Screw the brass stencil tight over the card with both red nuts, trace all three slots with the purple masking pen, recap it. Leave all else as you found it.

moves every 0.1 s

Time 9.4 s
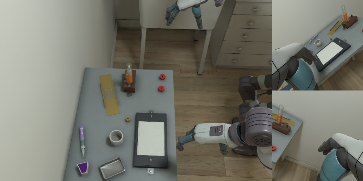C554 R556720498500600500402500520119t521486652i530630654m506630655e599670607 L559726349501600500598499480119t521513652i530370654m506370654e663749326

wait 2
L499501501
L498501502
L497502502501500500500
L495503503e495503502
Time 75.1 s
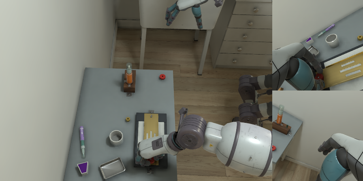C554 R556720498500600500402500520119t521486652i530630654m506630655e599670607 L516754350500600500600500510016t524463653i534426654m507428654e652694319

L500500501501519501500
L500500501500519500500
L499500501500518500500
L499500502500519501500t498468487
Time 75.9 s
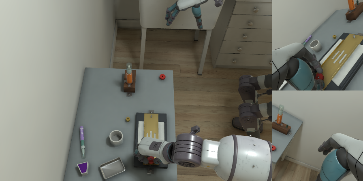C554 R556720498500600500402500521119t521486652i530630654m506630655e599670607 L516754350500600500590500456016t524463652i534425654m507428654e651695319

L500500502500519500500t497468488
L500500502500519500500
L500500502500519500500
L500500502500519500500
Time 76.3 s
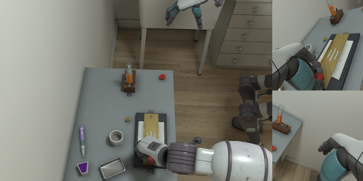C554 R556720498500600500402500521119t521486652i530630654m506630655e599670607 L516754350499600500574500433016t523463652i534425654m507428654e646699320

L500500502500519500500
L500500502500519499500
L500500502500519499500
L500500502500519500500
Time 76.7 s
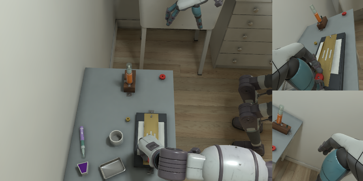C554 R556720498500600501402500521119t521486652i530630654m506630655e599670607 L516754351499600500553500415015t523463652i534425654m507429654e639704321

L500500502500515500500
L501500502500510499500t497468488
L501500502500507499500
L501500502500507500500
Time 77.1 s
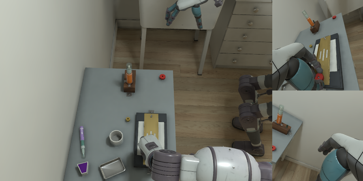C554 R556720498500600501402500521119t521486652i530630654m506630655e599670607 L516754351499600500541500409015t523463652i534425654m507429654e634707323

L501499502500507500500t496468487
L501500502500507499500
L501500502500507499500
L501500502500507500500
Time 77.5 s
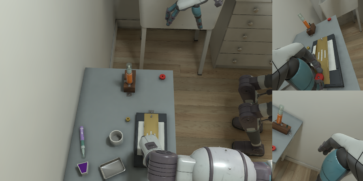C554 R556720498500600501402500521119t521486652i530630654m506630655e599670607 L516754351499600500532500405015t523463652i534425654m507429654e631709324

L501500501500507500500
L501500501500507499500e492502503
L501500502500507499500
L501499502500507500500
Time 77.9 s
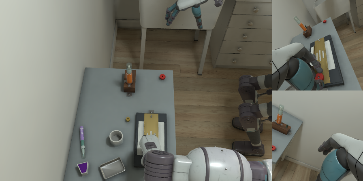C554 R556720498500600501402500521119t521486652i530630654m506630655e599670607 L516754351499600500524500403015t523463652i534425654m507429654e629710325

hold
Lt495468488
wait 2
L500500500500500500500
hold
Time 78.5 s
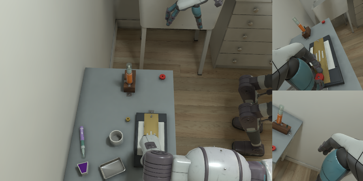C554 R556720498500600500402500521119t521486652i530630654m506630655e599670607 L516754351499600500522500403015t523463652i534425654m507429654e628710325

Lt494468487
hold
L500500500500500500500
hold
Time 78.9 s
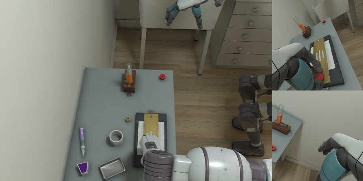C554 R556720498500600500402500521119t521486652i530630654m506630655e599670607 L516754351499600500523500403014t520462652i534425654m507429654e628710325

hold
hold
hold
Lt498484495i498510497m500508496
Lt506510503i500498500m500498501
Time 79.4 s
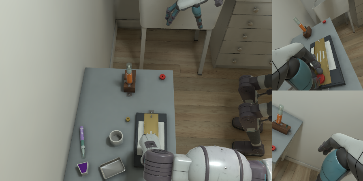C554 R556720498500600500402500521119t521486652i530630654m506630655e599670607 L515753351499600500523500403002t514452649i534427653m507432653e628710325

Lm500496501
Lt506510503i500497500
Lt504509503m500497501
Lt503510503i500498501m500498501
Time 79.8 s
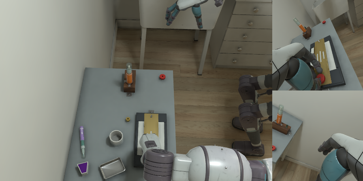C554 R556720498500600500402500521119t521486652i530630654m506630655e599670607 L515752351498600500522500403010t517456650i534424654m507428654e628710325

Lt504515503i500495500m500494500
Lt505517503i500495500m500490500
Lt505515503i500496500m501491500
Lt502504502
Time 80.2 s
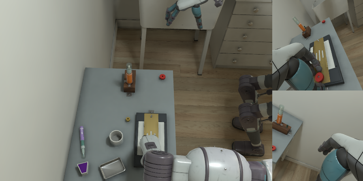C554 R556720498500600500402500520119t521486652i530630654m506630655e599670607 L516754350499600500523500403035t522473653i534418654m508418654e628710325

Lt500497500m501498500
Lt499493499
Lm501500500
Lt499497500
hold
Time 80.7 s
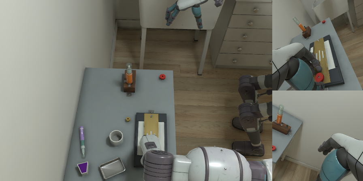C554 R556720498500600500402500521119t521486652i530630654m506630655e599670607 L516754351499600500523500403029t521467653i534418654m509417654e628710325

L500499500
L501496501500502499500
L502492506500501499500t500504500i500495500m500496500
L503488514500498500500t500506500i500493500m500494500
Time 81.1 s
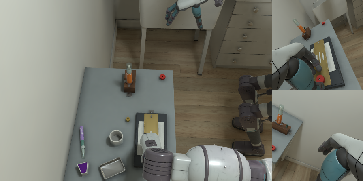C554 R556720498500600500402500521119t521486652i530630654m506630655e599670607 L516751352500600500522500402033t521469653i534415654m509415654e627710325

L505487526500496500500
L507488539500493500500
L508491550500491500500
L508494555501490500500
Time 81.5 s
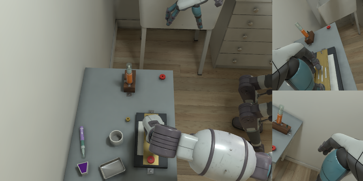C554 R556720498500600500402500521119t521486652i530630654m506630655e599670607 L519747370500600499533499405041t521472653i534411654m509411654e632707324

L509496557501489500500
L509497557501489500500
L509499558501490500500
L509501558501490500500
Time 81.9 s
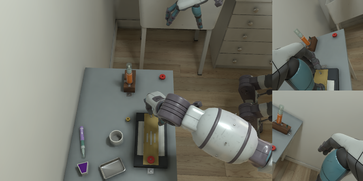C554 R556720498500600500402500521119t521486652i530630654m506630655e599670607 L523746394500600499547499412041t521472653i534411654m509411654e633707323

L509502558501489500500
L509502558502489501500
L509503558501490501500e484505506
L509504558501490500500
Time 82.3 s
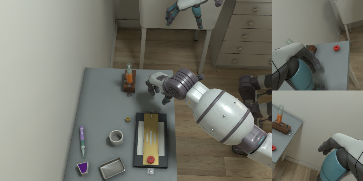C554 R556720498500600501402500521119t521486652i530630654m506630655e599670607 L527747419500600499561499420041t521472653i534411654m509411654e628710325

L508505557501489500500
L509508557501490500500
L508508555501490501500
L508509551500491501500
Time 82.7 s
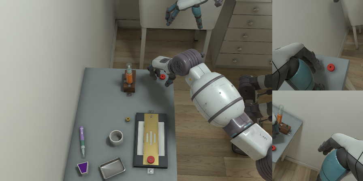C554 R556720498500600501402500521119t521486652i530630654m506630655e599670607 L531750443500600500572500431041t521472653i534411654m509411654e615716331

L507508541500492500500
L504506528501495500500
L502503515501497500500
hold
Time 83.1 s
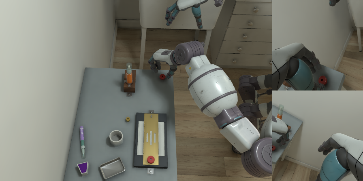C554 R556720498500600500402500521119t521486652i530630654m506630655e599670607 L533752454500600500577500436041t521472653i534411654m509411654e606721338

hold
hold
hold
L500503500
L501507500e501499500
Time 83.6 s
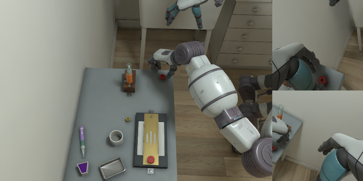C554 R556720498500600500402500521119t521486652i530630654m506630655e599670607 L533752454500600500577500436041t521472653i534411654m509411654e606721338

L501510500499501500500e502500498
L501511500e502499498
L500512500e502501499
L500510500
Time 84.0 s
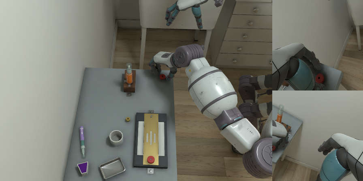C554 R556720498500600500402500521119t521486652i530630654m506630655e599670607 L533757454500600499576500436041t521472653i534411654m509411654e607721337

L500508500
L500505500
L500503500
hold
hold
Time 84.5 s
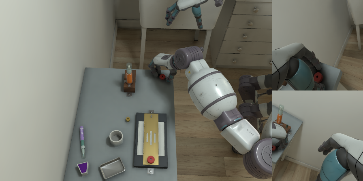C554 R556720498500600500402500521119t521486652i530630654m506630655e599670607 L533759454500600499576500436041t521472653i534411654m509411654e607722337

L500500499
L500499499501499500500t500498500m500502500
Lt500495500i500504500m500505500
hold
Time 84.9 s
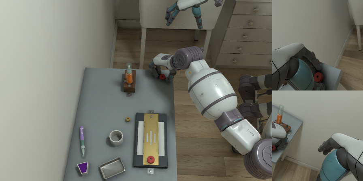C554 R556720498500600500402500521119t521486652i530630654m506630655e599670607 L533759454500600500577500436035t521469653i534413654m509415654e608722337

Lt500496500i500504500m500505500
Lt500497500i500504500m500505500
Lt500497500i500504500m500505500
Lt500497500i500504500m500505500
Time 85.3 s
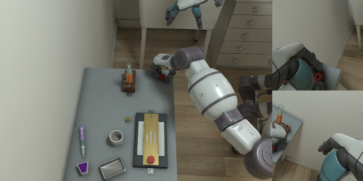C554 R556720498500600500402500521119t521486652i530630654m506630655e599670607 L533759454500600500577500436026t521465653i534418654m509421654e608722337

Lt500497500i500504500m500505500
Lt500496500i500504500m500505500
Lt500501500i500504500m500499500
Li500504500
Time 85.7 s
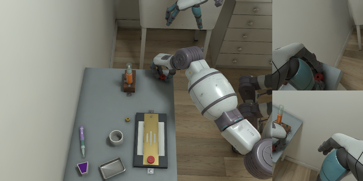C554 R556720498500600500402500521119t521486652i530630654m506630655e599670607 L533759454500600500577500436023t522465653i534423654m509422655e608722337

Li500504500
Lt500496499i499500500m500503499
Lt501490498i499501499m500505498
Lt501491498
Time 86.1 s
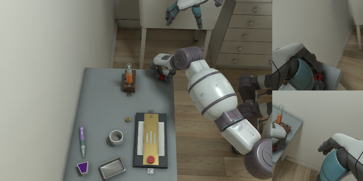C554 R556720498500600500402500521119t521486652i530630654m506630655e599670607 L533759454500600500577500436020t522464653i533423654m509423654e608722337

hold
Lt500492498i500503499m499504499
Lt500491498i500504499m499505499
hold
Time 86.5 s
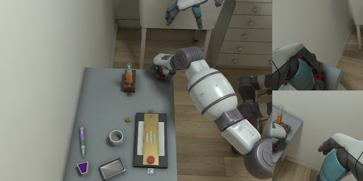C554 R556720498500600500402500521119t521486652i530630654m506630655e599670607 L533759454500600500577500436019t522463653i534423654m509423655e608722337

Li499504499m500505498
L500498500
L499494499
L498488494500499500500
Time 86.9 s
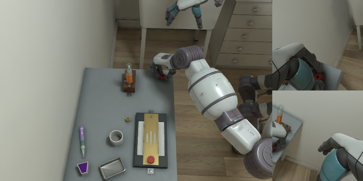C554 R556720498500600500402500521119t521486652i530630654m506630655e599670607 L533757453500600500577500436019t522463653i533423654m509424654e608722337

L496484486500497500500
L493482473500494500500
L491481463500492500500
L488483454500490500500
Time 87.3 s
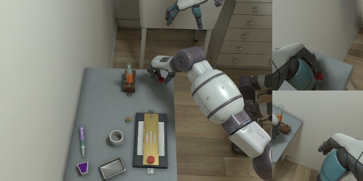C554 R556720498500600500402500520119t521486652i530630654m506630655e599670607 L530750441500600500583500444019t522463653i533423654m509424654e613717333

L487487450500489500500
L486490448500489500500
L486493448500489500500
L486496448500489500500
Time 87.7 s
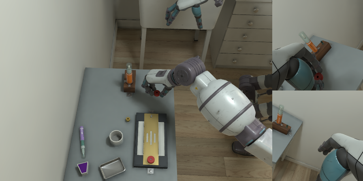C554 R556720498500600500402500521119t521486652i530630654m506630655e599670607 L523746418500600501591500459019t522463653i533423654m509424654e625711326

L487499448499489500500
L488502451499490500500t499492498
L489504457500491500500t499491498
L491504469500493500500
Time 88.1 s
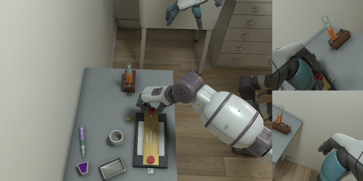C554 R556720498500600500402500520119t521486652i530630654m506630655e599670607 L518747398501600501596500472019t522463653i533424654m509424654e635706323

L495503481499496500500
L498502492
hold
hold
hold
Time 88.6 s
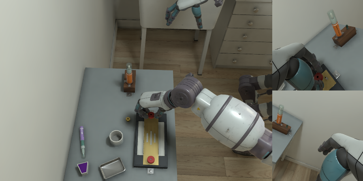C554 R556720498500600500402500521119t521486652i530630654m506630655e599670607 L517747395500600500597500474019t521463653i533424654m509424654e636705322

hold
L500501503
L501501506500499501500
L502502508
L503502508
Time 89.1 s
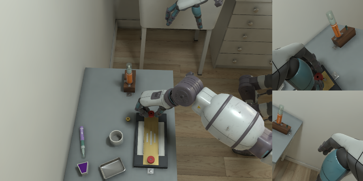C554 R556720498500600500402500521119t521486652i530630654m506630655e599670607 L518748397499600500597501475019t521463653i533424654m509424654e636705322

L502503506
L500504503
hold
hold
